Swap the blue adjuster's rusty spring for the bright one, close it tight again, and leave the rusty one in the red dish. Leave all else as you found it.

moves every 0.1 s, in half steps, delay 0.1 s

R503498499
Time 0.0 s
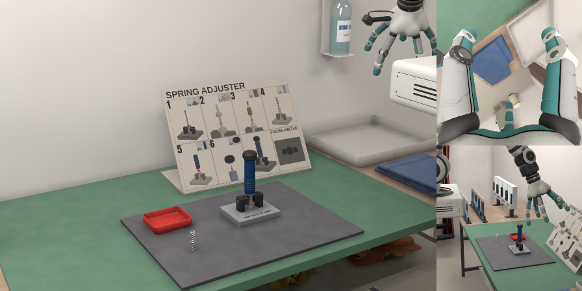C520 R614571623506590543580470553158t500410647i585472647m553573647r447573647l415472647e627439530

Ri502499499l498499499
Ri510497495l490497495
Ri519494489l481494489
Ri518494489l482494489
Ri516495489l484495489
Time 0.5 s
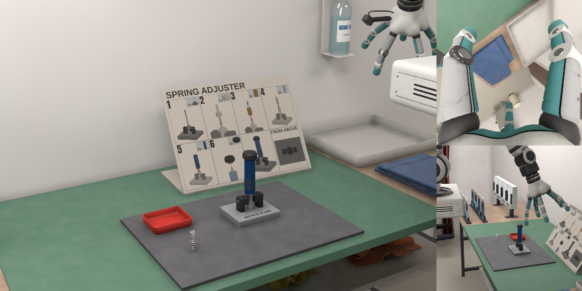C520 R614571623506590542580470553158t500410647i598468640m553573647r447573647l402468640e627439530

Ri512496491l488496491
hold
hold
R501500498
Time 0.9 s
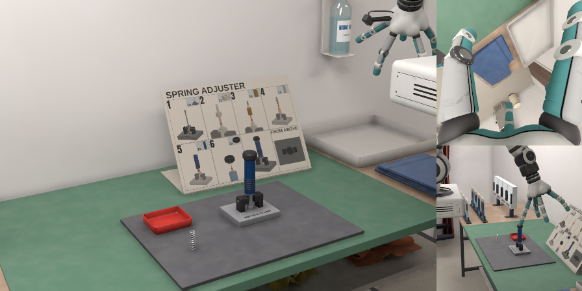C520 R614571623506590542580470553158t500410647i612463630m553573647r447573647l388463630e627439530

R491500496499500502500t500504500m498497500r502497500
R479498493499502506500t500507500m496494500r504494500
R466498489499504508500t500510500m494492500r506492500
R452500485498504510500t500510500m494492500r506492500
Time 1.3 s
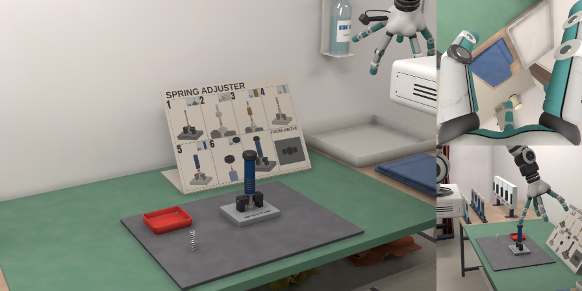C520 R610571622504591542581472552152t500416647i613463629m550568647r450568647l387463629e627439530

R438500481497502512500t500509500m494492500r506492500
R426500475495502515500t500507500m494491500r506491500
R413502470494502517500t500505500m494491500r506491500
R406504464493500516500t500505500m494491500r506491500
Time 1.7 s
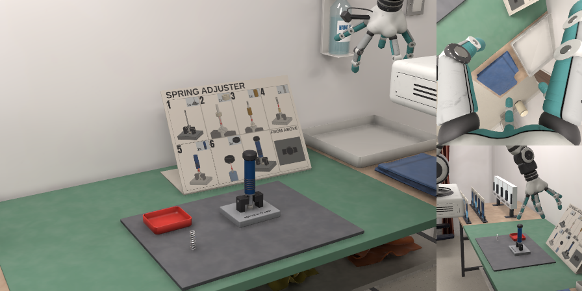C520 R595571618496592539584482551128t500427647i613463629m542558647r458558647l387463629e624439529

R404506461492498514500t500506500m494491500r507491500
R403508458492496514500t500507500m493491500r507491500
R403508456492494514500t500508500m493491500r507491500
R406508455492492512500t500508500m493491500r507491500
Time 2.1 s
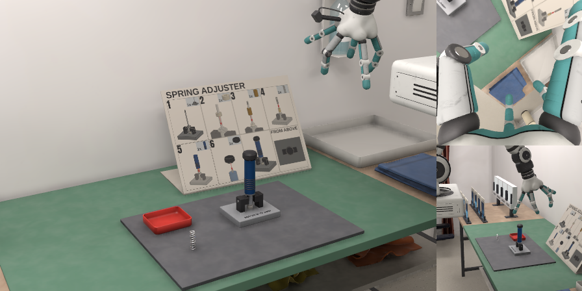C520 R573573609486593534585493552105t500434647i613463629m534547647r466547647l387463629e619440530

R406510451493490510500t500508500m493491500r507491500
R407512449492490507500t500508500m493491500r507491500
R410512446493488506500t500508500m493490500r507490500
R410512446495486506500t500510500m493490500r507490500
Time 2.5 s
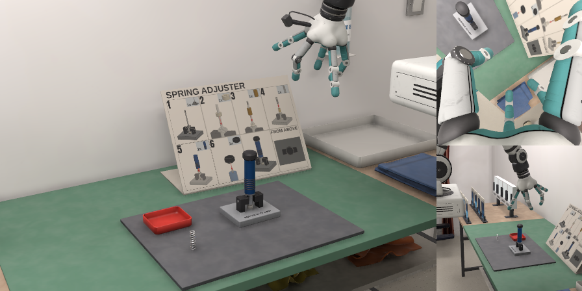C520 R551576598479594527581501558081t500445647i613463629m526536647r474536647l387463629e612441531

R414516444495486506500t500510500m497495500r503495500
R416516443496484505500t500511499m497496499r503496499
R426514445497484503500t500511499
R437512450497486503500t500508500m499499500r501499500
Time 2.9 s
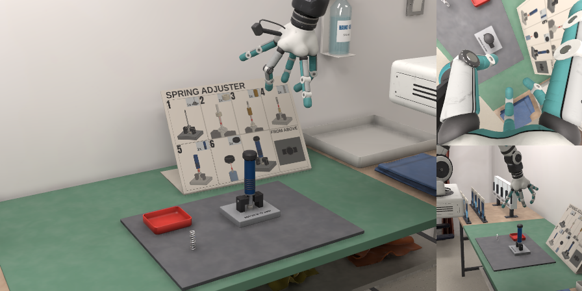C520 R531580586474594522574505567060t500457647i613463629m521529647r479529647l387463629e603444531

R448510459497486503500t500507498i499501501m495493498r505493498l501501501
R460510467497488501500t500500501i500501500m499499500r500499500l500501500
R471506476499492502500t500502500i500500499l500500499
R482504481t500507498i499500501m497496498r503496498l501500501
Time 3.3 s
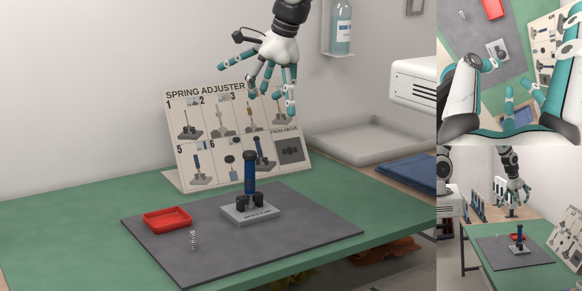C520 R520582577472594518568507573050t500464646i612464630m519526646r481526646l388464630e597447530

R493500490500498500500t500517493i495501504m492489495r508489495l505501504
R502498496500498500500t500499501i501500500m501501501r500501501l499500500
Rt500494503m504505502r496505502
hold
